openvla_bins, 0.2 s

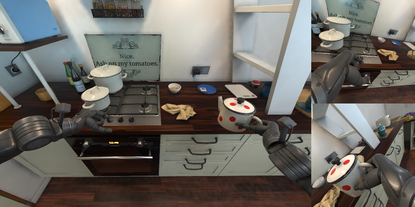R 404 82 520, -29 -17 94, 94 -25 25, 21, tips 16 2 126, 21 42 62, 6 33 89, -11 65 121, -34 78 112. L -194 89 494, 73 43 53, 20 61 -77, 25, tips 16 -19 124, 15 -75 125, 7 -43 74, -10 -41 66, -21 -39 60. Base. Head 0 38. Camera 561, 0 -79 -62

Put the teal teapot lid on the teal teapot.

128 128 128 128 128 128 15 128 128 128 128 128 128 128 128 128 128 128 128 128 128 128 128 128 128 128 128 128 69 128 128 128 128 128 128 128 128 128 128 128 128 128 128 128 126 137 128 128 128
